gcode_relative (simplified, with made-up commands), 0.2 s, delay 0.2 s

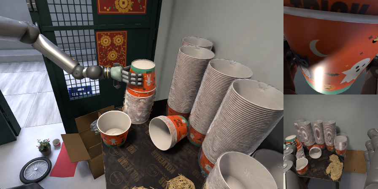R 465 -12 644, 56 82 -7, 83 -56 0, 126, tips 0 -75 145, 23 74 147, 0 74 147, -23 74 147. L 392 766 308, 85 53 5, -53 85 0, 126, tips 0 76 145, 23 -73 146, 0 -68 146, -23 -65 147. Camera 738 102 716, -35 73 -59, 87 48 8

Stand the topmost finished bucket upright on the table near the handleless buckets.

T2 G91 G1 X-0.4 Y0.9 Z1.6 A-0.2 B-0.1 C0.1 S109.6
